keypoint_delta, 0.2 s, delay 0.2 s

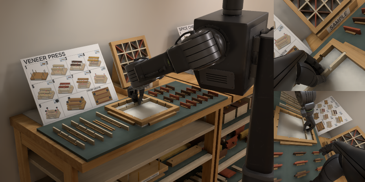R 238 542 1757, 0 100 0, -100 0 2, 81, tips 13 -11 103, 20 89 104, 5 90 105, -9 33 56, -18 32 50. L 7 668 1646, 3 100 0, 64 -2 -77, 3, tips 12 -31 105, 17 -47 105, 3 -47 104, -8 -34 56, -18 -33 50. Base. Camera 705, 0 35 94, 100 0 0

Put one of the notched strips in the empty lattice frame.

Rt500500500i500500500r500500500l500500500 L501491499504501495497501505t500504500i499497500m500497500r500500500l500500500 B500500500
